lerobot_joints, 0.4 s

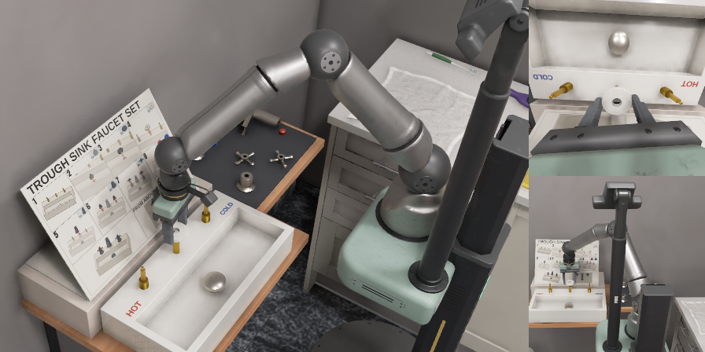R joints -24 39 26 91 -20 55 49, 457 377 162, 0 0 -100, -14 99 0, 53. Torso joints 538. Camera -207 1254 1382, 33 -64 -69, -85 -52 7
{"j1.pos": -24.1, "j2.pos": 38.5, "j3.pos": 26.0, "j4.pos": 91.4, "j5.pos": -19.5, "j6.pos": 54.9, "j7.pos": 48.6, "grip.pos": 48, "t1.pos": 538.4}

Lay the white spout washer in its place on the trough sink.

{"j1.pos": -24.2, "j2.pos": 39.0, "j3.pos": 25.7, "j4.pos": 91.7, "j5.pos": -19.7, "j6.pos": 54.1, "j7.pos": 48.9, "grip.pos": 39, "t1.pos": 538.4}
